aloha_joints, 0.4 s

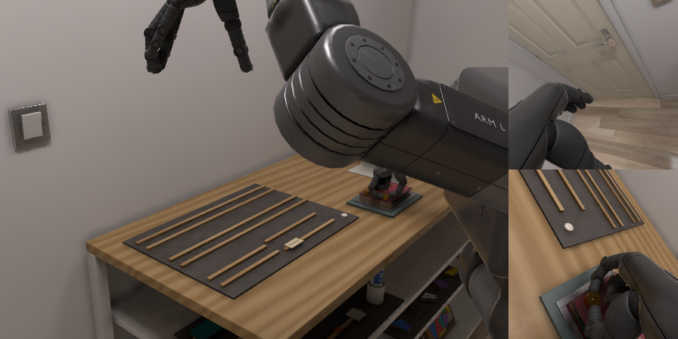R joints -48 28 69 92 83 -69 -54, 80 -642 36, 0 0 -100, 100 -7 0, 4, tips 12 33 107, 23 61 109, 7 44 70, -10 41 62, -22 41 56. L joints 112 22 -61 88 74 -112 59, 465 82 531, 0 0 -100, -100 0 0, 96, tips 15 12 123, 21 -106 124, 4 -106 125, -13 -107 122, -28 -104 102. Torso joints 360. Base. Camera 331 787 646, 8 -93 -35, -100 -9 0
[1.948, 0.389, -1.063, 1.537, 1.287, -1.950, 1.030, 1.00, 0.015, 0.012, 0.123, 0.021, -0.106, 0.124, 0.004, -0.106, 0.125, -0.013, -0.107, 0.122, -0.028, -0.104, 0.102, -0.832, 0.494, 1.203, 1.610, 1.446, -1.212, -0.943, 0.04, 0.012, 0.033, 0.107, 0.023, 0.061, 0.109, 0.007, 0.044, 0.070, -0.010, 0.041, 0.062, -0.022, 0.041, 0.056, 0.360, 0.000, 0.000, 0.000]

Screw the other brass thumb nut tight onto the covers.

[1.948, 0.389, -1.063, 1.537, 1.287, -1.950, 1.029, 1.00, 0.015, 0.012, 0.123, 0.021, -0.106, 0.124, 0.004, -0.106, 0.125, -0.013, -0.107, 0.122, -0.028, -0.104, 0.102, -0.831, 0.493, 1.200, 1.610, 1.444, -1.210, -0.943, 0.00, 0.019, 0.034, 0.105, 0.018, 0.059, 0.107, 0.007, 0.044, 0.069, -0.010, 0.041, 0.062, -0.022, 0.041, 0.055, 0.360, 0.000, 0.000, 0.000]
